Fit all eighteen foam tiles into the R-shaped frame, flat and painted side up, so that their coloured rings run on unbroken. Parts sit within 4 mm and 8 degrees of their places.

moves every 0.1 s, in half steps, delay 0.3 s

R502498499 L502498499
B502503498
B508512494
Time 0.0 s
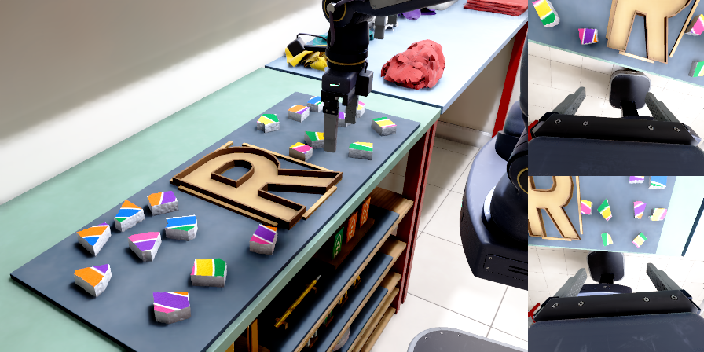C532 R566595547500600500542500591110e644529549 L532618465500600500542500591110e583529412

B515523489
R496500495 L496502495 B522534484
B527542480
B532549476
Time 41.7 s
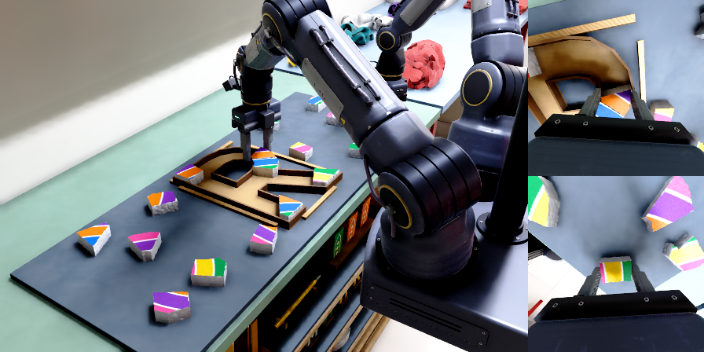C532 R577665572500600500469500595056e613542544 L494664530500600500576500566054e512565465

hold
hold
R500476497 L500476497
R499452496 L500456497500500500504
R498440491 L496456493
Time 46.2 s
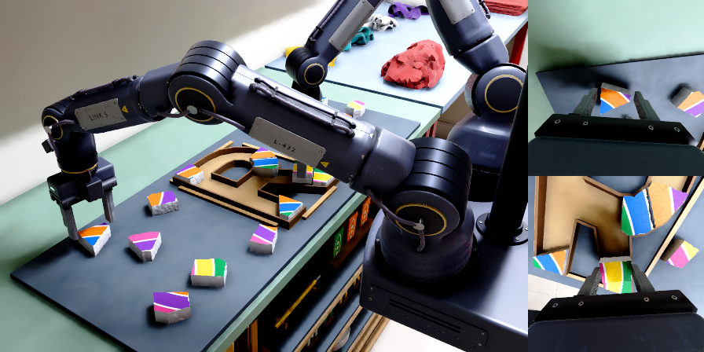C532 R519660506500600500513500599056e569543524 L415664459500600500571500570067e480575425

R503508500e491508502
R503510500e493506501 L503498500
R504510499e493506501
R504508499500500500510e493506501
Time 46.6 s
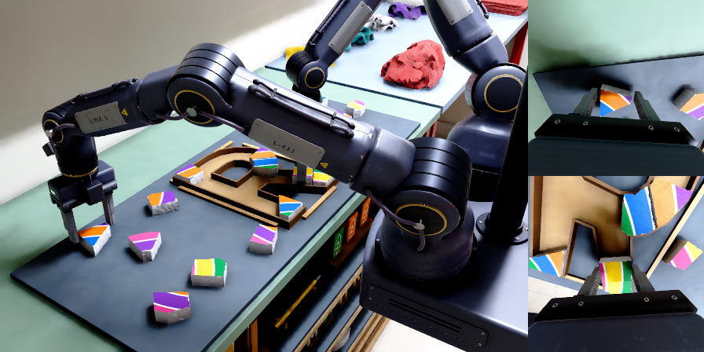C532 R519662506500600500513500599056e568544524 L415666459500600500571500570067e479576425

R503506500e493504501
Re496504501
hold
hold
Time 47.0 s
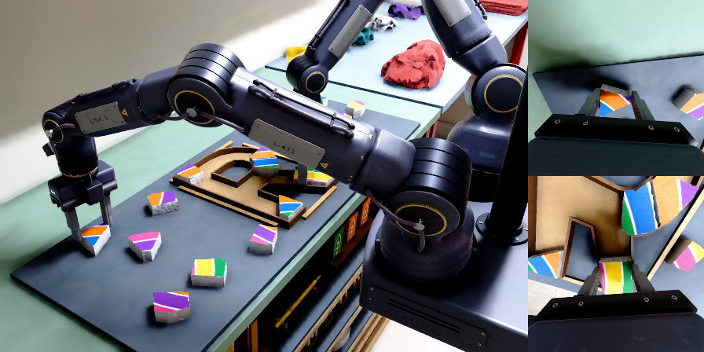C532 R520664506500600500513500599056e567545524 L415666459500600500571500570055e479577425

hold
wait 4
R503476500 L503476500
R503456500500500500504 L503452500
R505458506500498500500 L510440502
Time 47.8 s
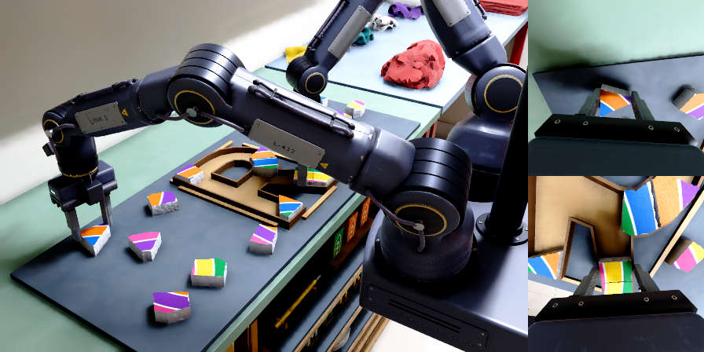C532 R520664506500600500513500599066e566545524 L415666459500600500571500570055e479577425

R509472516500492500500 L521444506
R516486541500478500500 L550458513500498500500
R528496568500466500500 L578472521500494500500
R537500590500456500500 L603484528500492500500
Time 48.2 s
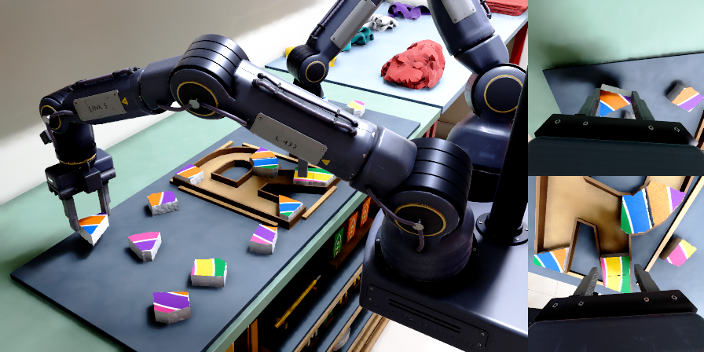C532 R520658507500600500512500599066e571542525 L415658459500600500571500570055e481572424

R540500600500450500500 L614492532499492498500
R540500600500450500500 L617498532499492498500
R538500601500448500500 L617500532500492500500
R540498603500448500500 L618498531500492500500
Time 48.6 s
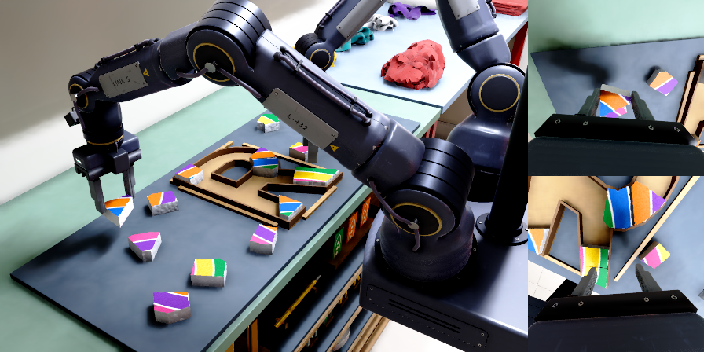C532 R525656520500600500489500599070e579542532 L431651463499600500568500573055e489558423

R538498601501448502500 L615496531502494499500
R538500601501448502500 L615498531502494499500
R540500603501448502500 L618500531499492498500
R540504603502448499500 L618504531499492498500
